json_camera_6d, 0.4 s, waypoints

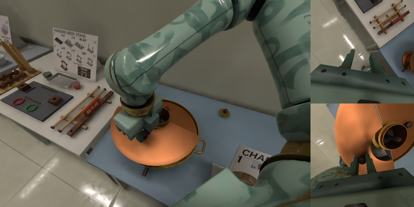R -34 87 374, 1 67 74, 63 -58 52, 21. L -475 137 286, -14 28 95, 95 -22 21, 44. Base. Head -28 47. Camera 626, 0 -68 -73
{"right": {"position": [-0.034, 0.087, 0.374], "rotation": [-0.777, -0.461, 0.429, 0.630, -0.580, 0.516], "gripper": 0.021}, "left": {"position": [-0.475, 0.137, 0.286], "rotation": [-0.271, -0.935, 0.230, 0.952, -0.225, 0.208], "gripper": 0.044}, "base": [0.000, 0.000, 0.000], "head": [-0.489, 0.820]}

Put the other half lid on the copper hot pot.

{"right": {"position": [-0.039, 0.140, 0.414], "rotation": [-0.777, -0.462, 0.428, 0.630, -0.573, 0.525], "gripper": 0.000}, "left": {"position": [-0.475, 0.137, 0.286], "rotation": [-0.271, -0.935, 0.230, 0.952, -0.225, 0.207], "gripper": 0.044}, "base": [0.000, 0.000, 0.000], "head": [-0.488, 0.819]}
